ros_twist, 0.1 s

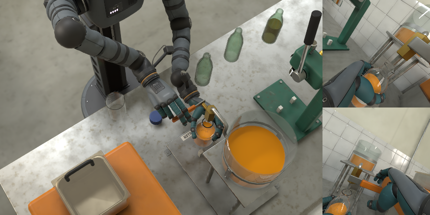R 553 -67 1087, 71 12 -69, 70 -14 70, 58, tips 15 9 125, 24 82 125, 6 82 125, -10 40 62, -22 39 57. L 612 -1 954, 75 -63 -21, -65 -76 0, 49, tips 15 -9 124, 21 -72 125, 4 -74 125, -12 -77 121, -27 -81 109. Camera 948 -432 2271, -35 25 -90, 57 82 1

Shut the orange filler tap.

right_twist: {linear: {x: 0.000, y: 0.000, z: 0.000}, angular: {x: 0.00, y: 0.00, z: 0.00}}
right_gripper: {position: 0.065}
right_thumb: {thumb_x: 0.000, thumb_y: 0.000, thumb_z: 0.000}
right_index: {index_x: 0.000, index_y: 0.000, index_z: 0.000}
right_middle: {middle_x: 0.000, middle_y: 0.000, middle_z: 0.000}
right_ring: {ring_x: 0.000, ring_y: -0.004, ring_z: 0.010}
right_little: {little_x: -0.003, little_y: 0.001, little_z: 0.016}
left_twist: {linear: {x: 0.000, y: 0.000, z: 0.000}, angular: {x: 0.00, y: 0.00, z: 0.00}}
left_gripper: {position: 0.035}
left_thumb: {thumb_x: 0.000, thumb_y: 0.000, thumb_z: 0.000}
left_index: {index_x: 0.000, index_y: 0.000, index_z: 0.000}
left_middle: {middle_x: 0.000, middle_y: 0.000, middle_z: 0.000}
left_ring: {ring_x: 0.000, ring_y: 0.000, ring_z: 0.000}
left_little: {little_x: 0.000, little_y: 0.000, little_z: 0.000}
